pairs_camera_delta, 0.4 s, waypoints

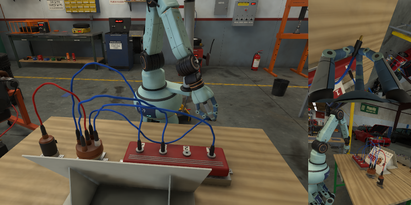R 257 65 805, 47 86 18, 66 -20 -73, 7, tips 0 -24 146, 6 1 147, -4 2 146. Base. Camera 555, -1 -90 -44

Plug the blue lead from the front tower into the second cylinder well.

position x=-43 y=-9 z=-87 rotation rx=-29.2 ry=-19.0 rz=+11.3 grip=+14 thumb thumb_x=+0 thumb_y=+20 thumb_z=-9 index index_x=-29 index_y=-14 index_z=-23 middle middle_x=+26 middle_y=-14 middle_z=-22 | base forward=+0 left=+0 turn_left=+0.0
